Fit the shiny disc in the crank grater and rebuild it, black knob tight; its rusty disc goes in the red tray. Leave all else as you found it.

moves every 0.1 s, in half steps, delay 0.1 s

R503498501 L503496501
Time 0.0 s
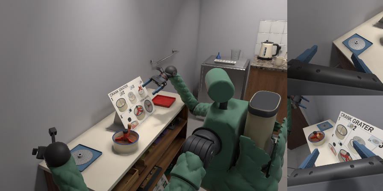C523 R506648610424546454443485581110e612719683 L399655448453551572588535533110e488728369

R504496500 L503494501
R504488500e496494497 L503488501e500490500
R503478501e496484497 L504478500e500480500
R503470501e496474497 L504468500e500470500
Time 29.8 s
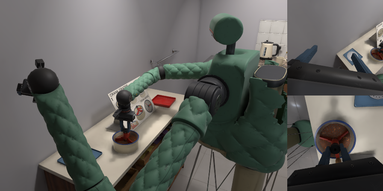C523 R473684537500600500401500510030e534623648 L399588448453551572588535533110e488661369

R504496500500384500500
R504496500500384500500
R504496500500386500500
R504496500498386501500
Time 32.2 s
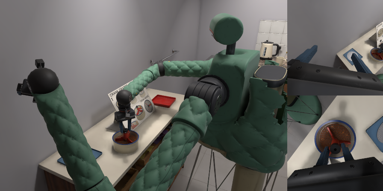C523 R473684537500600500404500471039e534622648 L399588448453551572588535533110e488661369

R503498501500612500500
R503498501500612500500
R503496501500612500500
R503498501500614500500
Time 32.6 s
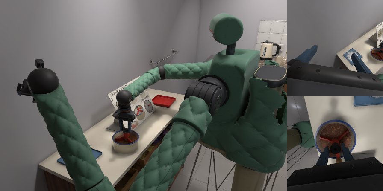C523 R473684537500600499414500550039e535628648 L399588448453551572588535533110e488661369

R502498499500614500500
R503498501500614500500
R504498500500612500500
R503498501502614499500
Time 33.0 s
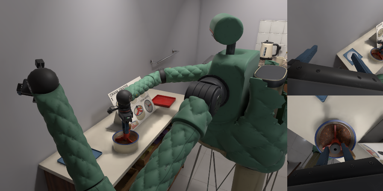C523 R473684537500600499479501598039e537636647 L399588448453551572588535533110e488661369

R502498499500616500500
R502496499500614500500
R503498501500612500500e507552478
R504498500500612500500
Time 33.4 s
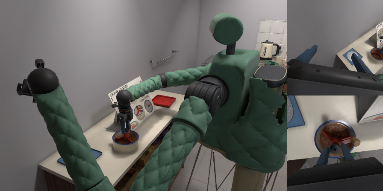C523 R473684537500600499558501581039e539645644 L399588448453551572588535533110e488661369

R503498501500614500500
R503498501502610499500
R502498499501614497500
R504496498500608500488
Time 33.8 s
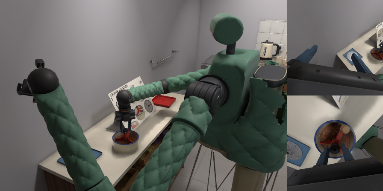C523 R473684537500600500599500512039e541656640 L399588448453551572588535533110e488661369

R503498501500568500500
R503498501500528500500
hold
hold
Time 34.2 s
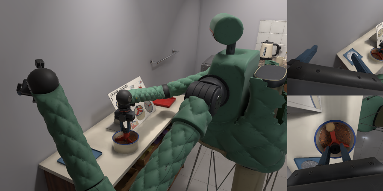C523 R473684537500600499596500471031e543661638 L399588448453551572588535533110e488661369

R504498500500500500496
hold
hold
R504498500500454500490
R504498500501408502500
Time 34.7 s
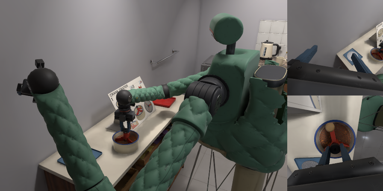C523 R473684537500600499598500483030e542659639 L399588448453551572588535533110e488661369

R504498500501390502500
R504498500500386500500
R504498500501388502500
R504498500499388503500
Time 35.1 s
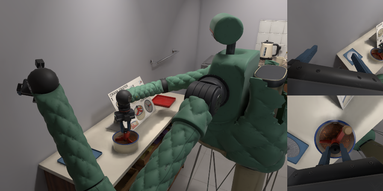C523 R473684537500600500582500558030e539648643 L399588448453551572588535533110e488661369

R504498500498386501500
R504498500499386503500
R504498500499388503500
R504498500498386501500
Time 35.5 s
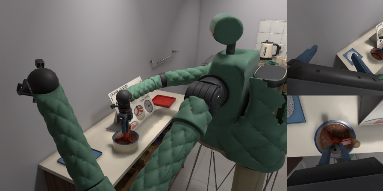C523 R473684537500600500514500599030e537638646 L399588448453551572588535533110e488661369

R504498500498386501500
R504498500498388501500
R504498500498386501500
R504498500498386501500
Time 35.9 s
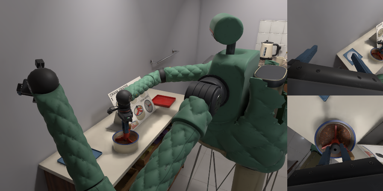C523 R473684537500600500437500577030e535630647 L399588448453551572588535533110e488661369

R504498500498388501500
R504498500498388501500
R504498500500386500500
R504498500500388500500
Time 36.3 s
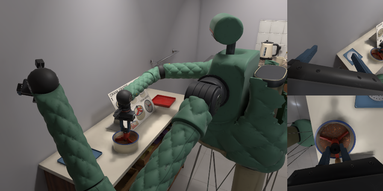C523 R473684537500600500400500506030e534623648 L399588448453551572588535533110e488661369

R504498500500392500500
R504496500500388500500
R504496500500386500500
R504496500500388500500
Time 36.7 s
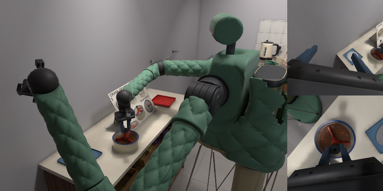C523 R473684537500600500426500432030e533617648 L399588448453551572588535533110e488661369

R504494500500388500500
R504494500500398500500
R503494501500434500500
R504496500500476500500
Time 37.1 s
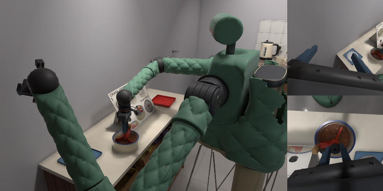C523 R473683537500600500486500401030e532612648 L399588448453551572588535533110e488661369

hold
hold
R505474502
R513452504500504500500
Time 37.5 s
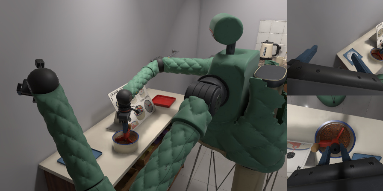C523 R473682537500600500488500401030e532611648 L399588448453551572588535533110e488661369

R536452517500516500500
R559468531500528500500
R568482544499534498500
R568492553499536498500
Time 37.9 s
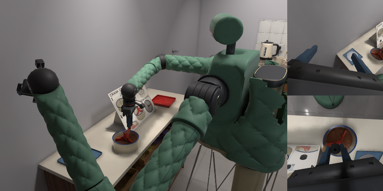C523 R483675543500600500471499404031e539608656 L399588448453551572588535533110e488661369

R560504559499536498500
R554514565500538500500
R551534568502538499500
R549552569502536499500
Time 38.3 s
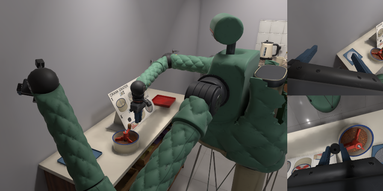C523 R494678556500600499447499415030e553611668 L399588448453551572588535533110e488661369

R548568567500534500500
R547574566500534500500
R546576562500532500500
R539572554500528500500
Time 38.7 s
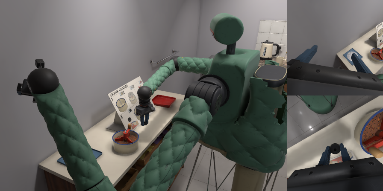C523 R504694570500600499428500431030e569620677 L399588448453551572588535533110e488661369

R528568537500520500500
R517562520500510500500
R505546506
R502534504
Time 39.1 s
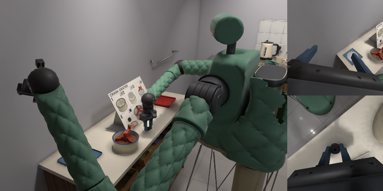C523 R507707575500600499422500438030e576628679 L399588448453551572588535533110e488661369

R503518501
R504510500
hold
hold
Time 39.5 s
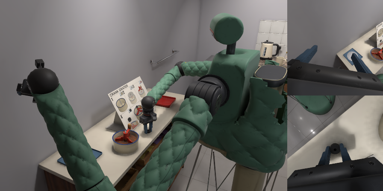C523 R507710575500600499422500438030e576630679 L399588448453551572588535533110e488661369

hold
R502498499500500500516
hold
hold
R503498501
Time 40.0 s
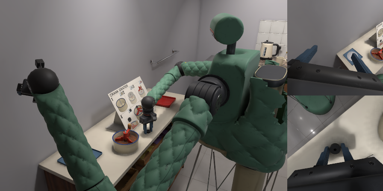C523 R507710575500600499422500438046e576630678 L399588448453551572588535533110e488661369

R503494501
R503472501
R503446501500502500500
R501420497500504500500
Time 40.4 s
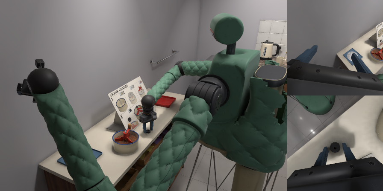C523 R507705575500600499421500438046e576627679 L399588448453551572588535533110e488661369

R496404493496506502500
R489404479489516501500e488462502
R482414469484528499500
R478440462482532500500
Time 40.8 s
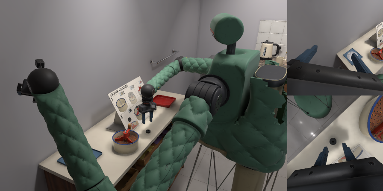C523 R505686571499600493414496448046e574619680 L399588448453551572588535533110e488661369

R475458461482534500500
R475472461482534500500
R477478460480534501500
R476480458480534501500
